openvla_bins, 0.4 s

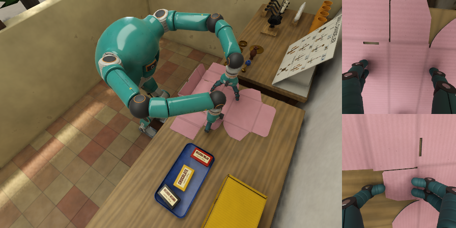R 211 48 880, 12 45 89, 51 -80 33, 49, tips 0 -35 131, 12 31 131, -12 31 131. L 307 -117 965, 6 53 85, 85 42 -32, 126, tips 0 75 145, 12 -74 146, -12 -74 146. Base. Camera 785, -6 -53 -84

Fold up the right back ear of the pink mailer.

129 120 118 121 125 131 70 128 129 128 128 128 128 128 128 128 128 128 128 128 128 128 237 128 128 128 128 128 128 128 128 128 128 128 128
